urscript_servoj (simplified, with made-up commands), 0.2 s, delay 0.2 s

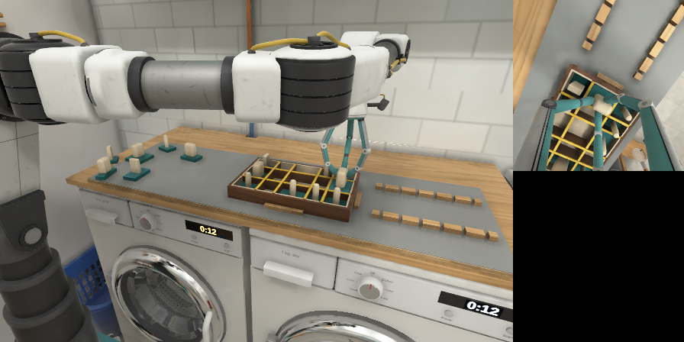R joints 92 82 -86 74 -91 94 -8, 469 -601 87, -2 0 -100, -100 1 2, 22, tips 0 -16 199, 16 8 199, -16 8 199. Torso joints 342. Base. Camera -274 -678 427, 83 36 -43, 39 -92 -2
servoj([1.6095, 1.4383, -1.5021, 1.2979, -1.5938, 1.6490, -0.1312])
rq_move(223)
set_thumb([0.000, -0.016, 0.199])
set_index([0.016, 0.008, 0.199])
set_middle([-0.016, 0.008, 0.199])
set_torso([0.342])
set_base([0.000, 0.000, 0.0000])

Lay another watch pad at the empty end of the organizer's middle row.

servoj([1.5863, 1.4401, -1.5101, 1.2991, -1.5884, 1.6179, -0.1314])
rq_move(244)
set_thumb([0.000, -0.008, 0.196])
set_index([-0.001, 0.002, 0.193])
set_middle([0.002, 0.001, 0.193])
